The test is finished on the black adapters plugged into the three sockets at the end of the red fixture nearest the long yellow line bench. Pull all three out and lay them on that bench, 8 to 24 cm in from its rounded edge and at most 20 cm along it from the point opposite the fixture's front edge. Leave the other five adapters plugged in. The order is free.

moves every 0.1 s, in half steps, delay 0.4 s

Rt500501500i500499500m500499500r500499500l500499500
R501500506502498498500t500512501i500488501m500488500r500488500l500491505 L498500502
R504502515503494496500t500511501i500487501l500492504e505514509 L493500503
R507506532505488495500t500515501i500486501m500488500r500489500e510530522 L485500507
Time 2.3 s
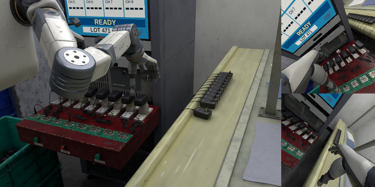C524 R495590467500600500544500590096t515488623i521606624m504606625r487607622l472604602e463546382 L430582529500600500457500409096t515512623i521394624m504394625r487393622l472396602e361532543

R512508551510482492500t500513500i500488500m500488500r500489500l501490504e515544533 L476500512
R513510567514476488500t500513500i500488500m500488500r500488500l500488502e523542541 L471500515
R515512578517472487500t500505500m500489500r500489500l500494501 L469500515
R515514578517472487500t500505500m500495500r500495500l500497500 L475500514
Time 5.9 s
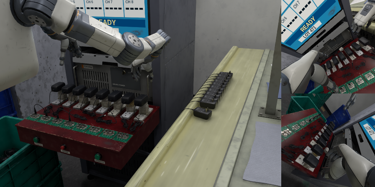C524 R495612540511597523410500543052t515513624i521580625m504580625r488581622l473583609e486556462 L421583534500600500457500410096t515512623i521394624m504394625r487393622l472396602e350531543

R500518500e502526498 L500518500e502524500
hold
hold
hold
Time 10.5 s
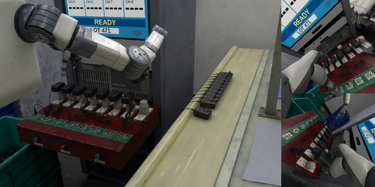C524 R493603536512596524410500545034t516525624i521574625m503574625r487569621l472570609e491564454 L421594534500600500457500410096t515512623i521394624m504394625r487393622l472396602e350543543

R520448420505530495500
R518470430505528495500t501538484m501486496
R513486445503522496500
R512492451503520496500e497422412
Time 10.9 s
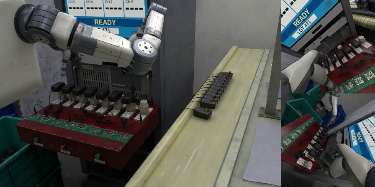C524 R495581526516596525415501553034t516525624i521574625m503574625r487569621l472570609e497557444 L421594534500600500457500410096t515512623i521394624m504394625r487393622l472396602e350543543

R506494463503514496500e495430434
R503496472503510496500e489502472
R506502475500510498500e484554487
R511504471500512498500
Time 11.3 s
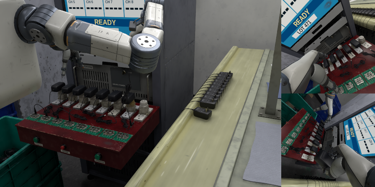C524 R499574511524594524428501569034t516525624i521574625m504574625r487569621l472570609e499549424 L421594534500600500457500410096t515512623i521394624m504394625r487393622l472396602e350543543

R511502473500510498500
R508502475500510498500
R508502475500512498500
R513508460503518496500
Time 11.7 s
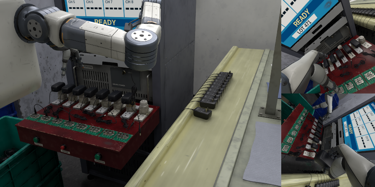C524 R501573504529593523435501576034t516525624i521574625m504574625r487569621l472570609e497546414 L421594534500600500457500410096t515512623i521394624m504394625r487393622l472396602e350543543

R519518436505526495500
R526532421505532495500
R529544416503536494500
R528558418501536494500
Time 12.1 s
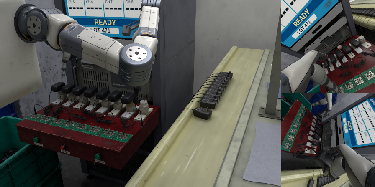C524 R504574498532592521442501582034t516525624i521574625m504574625r487569621l472570609e493554411 L421594534500600500457500410096t515512623i521394624m504394625r487393622l472396602e350543543

R525568423501534496500
R524576431501530496500
R523582435499528496500
R523584439498528498500
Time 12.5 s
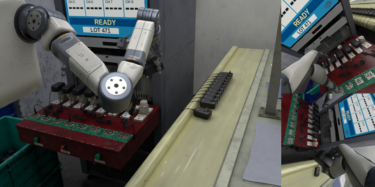C524 R510580482540590516463500593034t516525624i521574625m504574625r487569621l472570609e479570403 L421594534500600500457500410096t515512623i521394624m504394625r487393622l472396602e350543543

R523586439500528498500t500538484
R523586439500528498500
R523584439500528498500
R523584439500528498500
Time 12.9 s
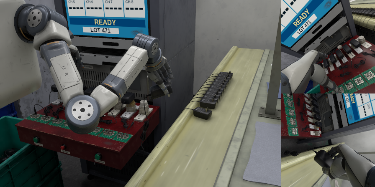C524 R515596466545589507485500599034t516525624i521574625m504574625r487569621l472570609e459579396 L421594534500600500457500410096t515512623i521394624m504394625r487393622l472396602e350543543

R523584437500528498500
R522582445501522496500
R522578457498516498500
R517566472498510498500
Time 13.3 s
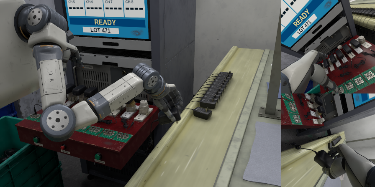C524 R520615452547588497507500600034t515525624i521574625m504574626r487570622l472570609e445583396 L421594534500600500457500410096t515512623i521394624m504394625r487393622l472396602e350543543

R515550486500506498500
R509536495
R507528497
R505516497
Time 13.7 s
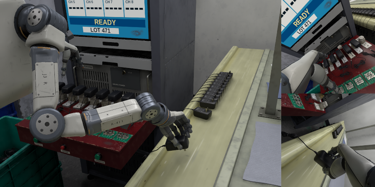C524 R525633440547588489523500597034t514525624i521574625m504574626r487570622l472570609e439586398 L421594534500600500457500410096t515512623i521394624m504394625r487393622l472396602e350543543

R502506498
hold
hold
Rt502538484
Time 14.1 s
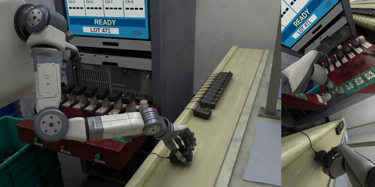C524 R527643438547587488526500597034t515525624i521574625m504574626r487570622l472570609e440587400 L421594534500600500457500410096t515512623i521394624m504394625r487393622l472396602e350543543

hold
hold
hold
hold
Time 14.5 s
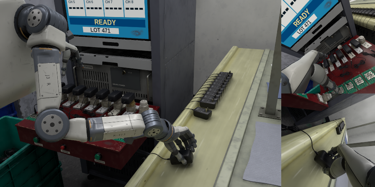C524 R527643438547587488526500597034t514525624i521574625m504574626r487570622l472570609e440587400 L421594534500600500457500410096t515512623i521394624m504394625r487393622l472396602e350543543

hold
hold
hold
hold
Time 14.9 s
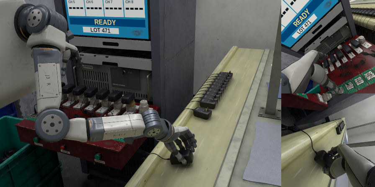C524 R527643438547587488526500597034t515525624i521574625m504574626r487570622l472570609e440587400 L421594534500600500457500410096t515512623i521394624m504394625r487393622l472396602e350543543

R500502500
R500506500
hold
hold
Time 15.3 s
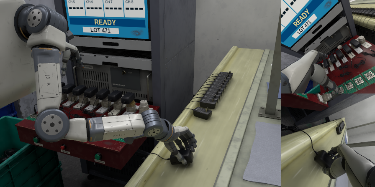C524 R527643438547587488526500597034t515525624i521574625m504574626r487570622l472570609e440587400 L421594534500600500457500410096t515512623i521394624m504394625r487393622l472396602e350543543

hold
hold
Rt503538484r500495499
hold
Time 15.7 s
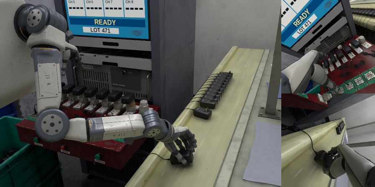C524 R527644438547587488526500597034t514525624i521574625m504574626r487570622l472570609e440587401 L421594534500600500457500410096t515512623i521394624m504394625r487393622l472396602e350543543

Rt501521494i500489498m500493498r500497499
R500502500t499500500i500499500m500499500r501500500
R500500500t500498500i500502500m500502500r501502500l500502500
Rt500496500i500504500m500504500r500505500l500505500
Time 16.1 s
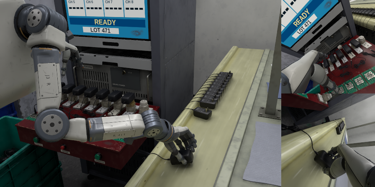C524 R527644438547587488526500597034t515525624i521574625m504574626r487570622l472570609e440587401 L421594534500600500457500410096t515512623i521394624m504394625r487393622l472396602e350543543

Rt500489500i500510500m500510500r500508500l500513500
Rt500488500i500509500r500511500
R500494500t501493500i500504500m500503500r501507500e497502504
R500482500i500497500m500498500e498500500
R500460502500498500500t500501500i500496500e499494492
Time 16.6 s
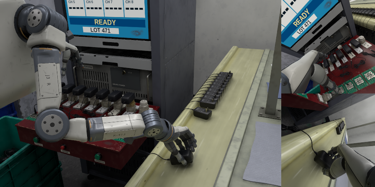C524 R527643438547587488526500597040t515522624i521576625m504576626r487572622l472572609e440587400 L421594534500600500457500410096t515512623i521394624m504394625r487393622l472396602e350543543

R498434500t500501500r500499500e501488482
R495414503500496500500e504484476
R494404511500492502500e513480474
R484410532499486504500
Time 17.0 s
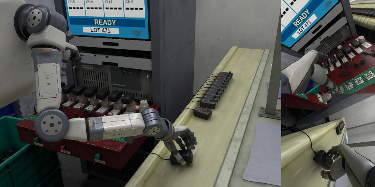C524 R527642438547587488526500597056t515512624i521583626m504582626r488581622l472583609e440587401 L421594534500600500457500410096t515512623i521394624m504394625r487393622l472396602e350543543

R474428558497478504500
R464454577497472506500
R460476589497468506500
R460490593497466506500
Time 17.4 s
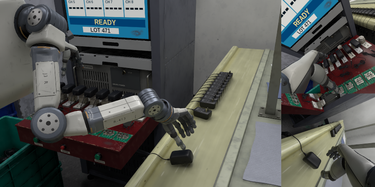C524 R527625439547588489522500597053t515513624i521580626m504581626r488581622l472583609e441584396 L421594534500600500457500410096t515512623i521394624m504394625r487393622l472396602e350543543

R458494592497466508500
R457494594497464508500e554506530
R459494596499464506500
R459494594499466506500
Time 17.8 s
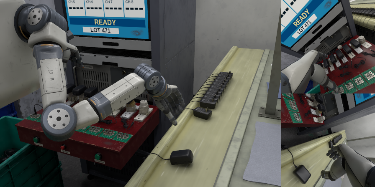C524 R520613455546589497502502600053t515513624i521580626m504581626r488581622l472583609e448581395 L421594534500600500457500410096t515512623i521394624m504394625r487393622l472396602e350543543

R460494593497466508500
R459494594497466508500
R459494594499466508500e553500568
R460494593499466508500e546502577
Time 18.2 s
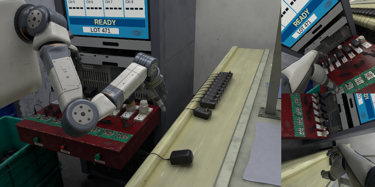C524 R510612476541591506476504597053t515513624i521580626m504581626r488581622l472583609e460582401 L421594534500600500457500410096t515512623i521394624m504394625r487393622l472396602e350543543

R462494593499466506500e540500584
R463494595499466506500e531500591
R461494599499466508500e523498601
R461494595499468508500
